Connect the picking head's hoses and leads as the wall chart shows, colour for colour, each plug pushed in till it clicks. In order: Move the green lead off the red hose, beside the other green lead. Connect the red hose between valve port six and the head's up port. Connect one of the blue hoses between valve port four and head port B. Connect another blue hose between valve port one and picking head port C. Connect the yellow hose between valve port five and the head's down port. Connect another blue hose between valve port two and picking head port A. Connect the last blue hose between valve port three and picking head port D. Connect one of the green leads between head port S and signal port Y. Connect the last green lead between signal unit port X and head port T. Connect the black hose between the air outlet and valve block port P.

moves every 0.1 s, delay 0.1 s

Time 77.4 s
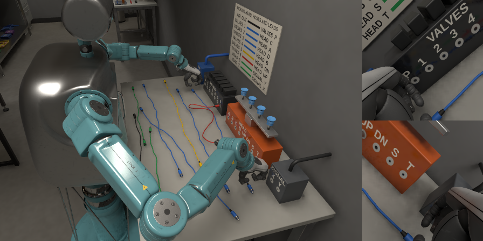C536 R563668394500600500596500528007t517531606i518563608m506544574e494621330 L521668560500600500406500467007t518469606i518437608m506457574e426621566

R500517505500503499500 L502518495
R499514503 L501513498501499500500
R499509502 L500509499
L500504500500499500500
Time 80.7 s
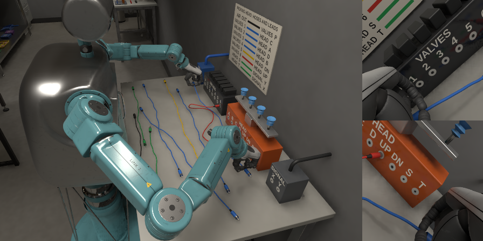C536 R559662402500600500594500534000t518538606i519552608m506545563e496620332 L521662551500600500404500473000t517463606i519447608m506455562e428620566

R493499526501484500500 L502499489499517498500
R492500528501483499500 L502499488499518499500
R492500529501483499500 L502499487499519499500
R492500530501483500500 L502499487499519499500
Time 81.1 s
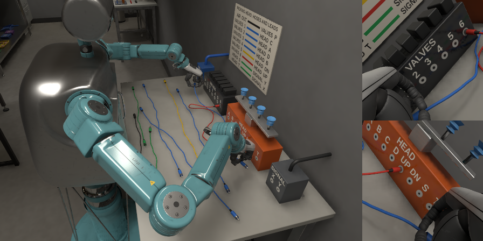C536 R556662411500600501585499553000t518538606i519552608m506545563e498621335 L522662547501600499400501494000t517463606i519447608m506455562e427619567

R492499530502483500500 L502499488500519499500
R492499529502483499500e510500513 L503499487499519498500
R493500529502483499500 L503499487499519498500
R493499529501482499500 L503499488499519499500
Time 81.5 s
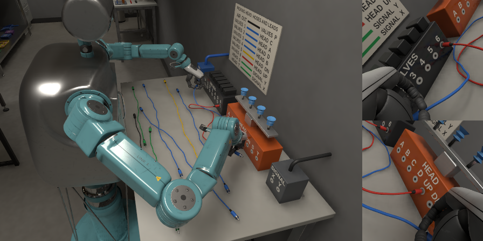C536 R552662424500600503569497572000t518538606i519552608m506545563e502622341 L523662542503600497402503522000t517463606i519447608m506455562e429619566

R493500529501482500500 L503500488499519499500
R494500529501483500500 L503500487499519499500
R494500529502483500500 L503500487499519499500
R494500530502483499500 L504500488500519499500
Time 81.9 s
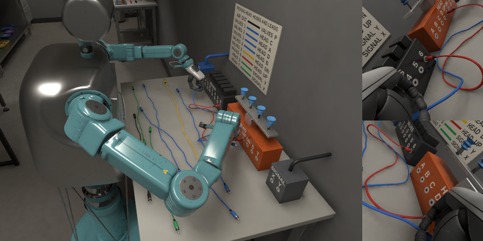C536 R550662436500600505549496587000t518538606i519552608m506545563e506623348 L524661536503600495412505548000t517463606i519447608m506455562e433621565

R494501530502483499500 L505501488500519499500
R494501530501483499500 L505502488499519499500i501506496
R495501529501483499500 L505502488499518499500
R496502530501483499500 L505502489500518499500t501493497i501507496
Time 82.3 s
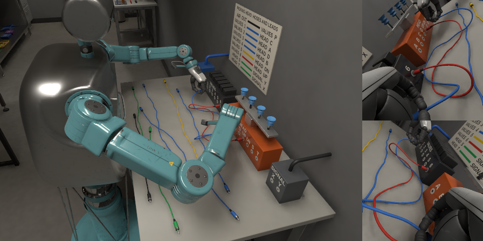C536 R547662449499600507526493596000t518538606i519552608m506545563e510624359 L526662531503600493429507570000t517463606i519447608m506455562e440623562

R496503530501483500500 L506503489500519499500t501494497
R498504530501483500500 L508504489500519499500
R500505530502484499500 L510506490500518499500
R502507528501485499500 L511507491499516499500t501492496i501508495
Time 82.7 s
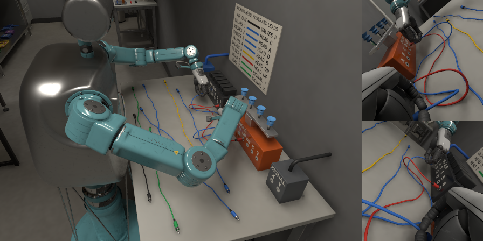C536 R545663461498600508501492600000t518538606i519552608m506545563e513624372 L529663526503600492450508586000t517463606i519447608m506455562e448625557

R506508521501489499500 L512508494499512499500t502491495i502509494
R508508514501493499500 L511509497500507499500t502490495i502510494
R505506506 L507506499501503500500t502491496i502509495m500500501
R502502502 Lt501494497i501506496m500500502
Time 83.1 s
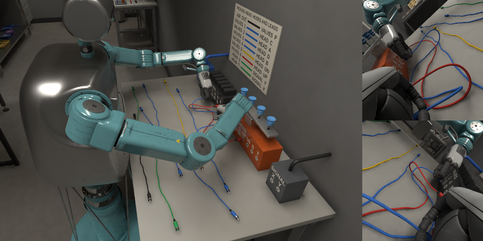C536 R547666471497600509484490598000t518538606i519552608m506545563e514624386 L534666524503600491467510594000t517462606i519447608m506455562e457625551

hold
Lt501496498i501505497
Lt501497499i501504498m500501501
R500500501500500499500 L501501500500499501500m500501502
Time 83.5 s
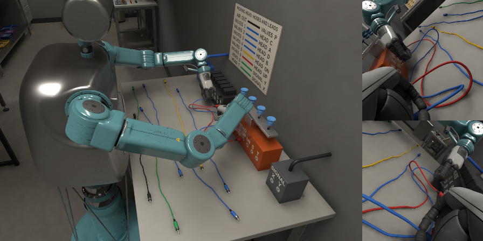C536 R548667471498600510483490598000t518538606i519552608m506545563e513624387 L534667524502600491468509594000t517462606i519447608m506455564e458625550

R500501502500499497500 L502501499499497503500
R501501503501499496500 L504500499499497503500
R503501502 L505500500499498502500t501495498i501506497
R505500501 L505500501
